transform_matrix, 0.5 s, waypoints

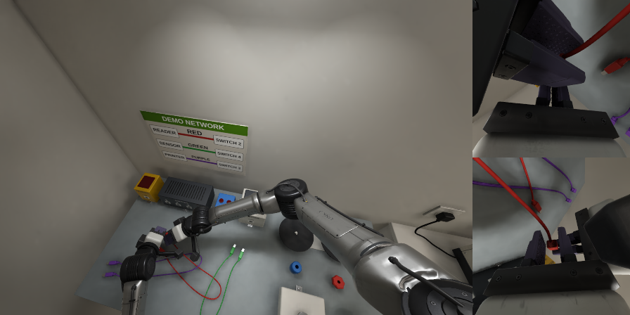R 537 42 110, 30 74 -61, -21 67 71, 25. L 581 66 120, 67 -42 -61, -22 68 -70, 7. Base. Head -36 50. Camera 222 -46 838, 52 -38 -76, -59 -81 0
right matrix: -0.930 -0.213 0.299 0.537 0.083 0.672 0.736 0.042 -0.358 0.710 -0.607 0.110; gripper: 0.025
left matrix: -0.707 -0.221 0.671 0.581 -0.608 0.675 -0.418 0.066 -0.361 -0.704 -0.612 0.120; gripper: 0.007
base: 0.000 0.000 0.000
head: -0.632 0.866

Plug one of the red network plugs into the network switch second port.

right matrix: -0.931 -0.211 0.297 0.537 0.084 0.670 0.738 0.042 -0.355 0.712 -0.606 0.110; gripper: 0.000
left matrix: -0.707 -0.222 0.671 0.581 -0.608 0.675 -0.418 0.066 -0.361 -0.704 -0.612 0.120; gripper: 0.025
